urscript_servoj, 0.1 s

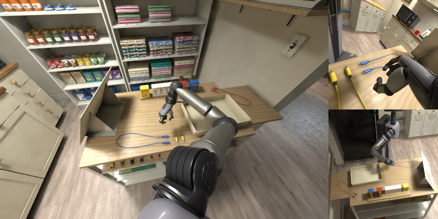R joints 137 120 53 103 109 102 117, 265 -388 947, -25 9 -96, 42 91 -3, 13, tips 14 22 90, 15 57 91, 5 37 62, -8 34 56. Torso joints 802. Base. Head -58 49. Camera 90 -69 1472, 34 -56 -75, -85 -52 0
servoj([2.3891, 2.0941, 0.9249, 1.8045, 1.8996, 1.7752, 2.0422])
rq_move(215)
set_thumb([0.014, 0.022, 0.090])
set_index([0.015, 0.057, 0.091])
set_middle([0.005, 0.037, 0.062])
set_ring([-0.008, 0.034, 0.056])
set_torso([0.802])
set_base([0.000, 0.000, 0.0000])
set_head([-1.0197, 0.8522])

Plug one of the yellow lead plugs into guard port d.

servoj([2.3256, 2.2154, 0.9874, 1.8178, 1.8926, 1.7579, 2.1379])
rq_move(214)
set_index([0.014, 0.056, 0.091])
set_middle([0.005, 0.037, 0.063])
set_base([0.000, 0.000, 0.0004])
